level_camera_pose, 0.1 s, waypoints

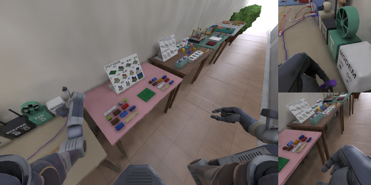R 381 412 247, -56 69 45, 63 0 78, 9, tips 15 30 124, 15 64 126, 6 44 74, -10 40 66, -22 39 59. L -568 609 396, -43 82 38, 67 0 75, 2, tips 16 -34 124, 16 -57 126, 7 -45 64, -10 -43 56, -22 -42 51. Base. Head 0 46. Camera 673, 0 72 70, 100 0 0
R595603312444569545563500578009t500500500i500500500m500500500r500500500l500500500 L358652349457582538567500575002t500500500i500500500m500500500r500500500l500500500 B500500500 E500500

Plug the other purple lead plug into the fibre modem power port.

R595603311444569545563500578009l500500499 L354657351456582537564500577000t501492498i502509497 E502499
